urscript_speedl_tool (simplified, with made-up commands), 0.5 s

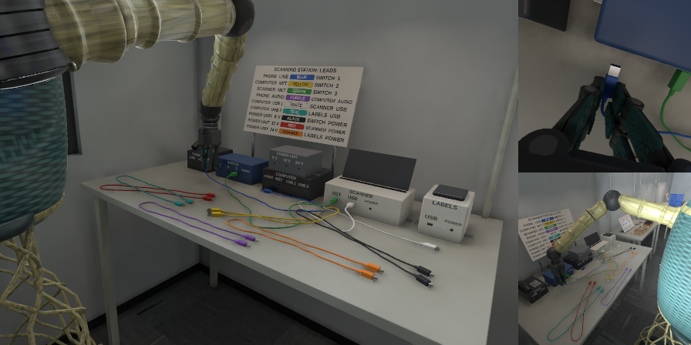R -187 344 1298, -1 100 0, 79 1 -61, 13. Base. Camera 1188, 1 27 96, 100 -4 0

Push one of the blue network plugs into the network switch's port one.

speedl(in_tool([0.009, 0.000, 0.028, -0.01, 0.00, 0.01]), a=5)
rq_move(255)
set_base([0.000, 0.000, 0.000])
